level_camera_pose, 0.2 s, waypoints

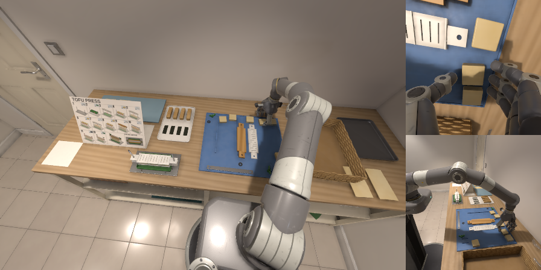R 419 820 713, 0 100 3, 0 -3 100, 64, tips 0 -45 176, 30 42 178, 0 42 178, -30 42 178. Base. Head 10 55. Camera 873, 0 82 57, 100 0 0
R605705428500600503500497600064t500500500i500500500m500500500r500500500 B500500500 E500500

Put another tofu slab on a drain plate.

R605706428500600503501497600064
